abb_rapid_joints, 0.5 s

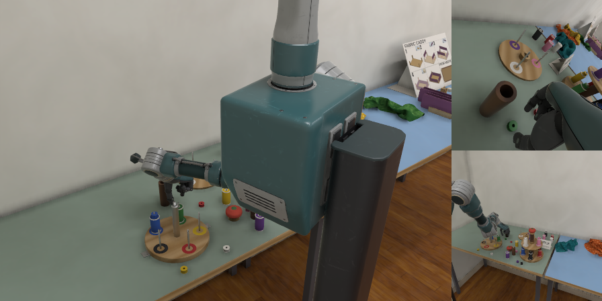R joints 28 7 -24 64 -20 -95 100, 573 -206 56, 0 0 -100, 12 -99 0, 24, tips 15 20 124, 15 74 125, 6 44 74, -10 40 66, -21 39 60. Torso joints 869. Base. Camera -274 576 885, 55 -67 -50, -78 -63 -1
MoveAbsJ [28.4,6.7,-23.7,64.2,-19.8,-95.4,99.7], vmax, fine, tool0;
g_MoveTo 24.2;
Set_thumb [15.2,19.6,124.3];
Set_index [15.4,73.9,125.1];
Set_middle [6.3,43.8,74.4];
Set_ring [-9.8,39.8,65.6];
Set_little [-21.1,38.8,59.7];
Set_torso [868.9];
Set_base [0.0,0.0,0.0];

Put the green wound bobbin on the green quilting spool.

MoveAbsJ [29.0,5.0,-23.9,55.4,-20.6,-88.6,103.0], vmax, fine, tool0;
g_MoveTo 12.9;
Set_thumb [15.3,26.1,123.8];
Set_index [15.5,68.3,124.6];
Set_middle [6.3,43.9,73.5];
Set_ring [-9.9,39.9,65.7];
Set_little [-20.8,38.7,59.6];
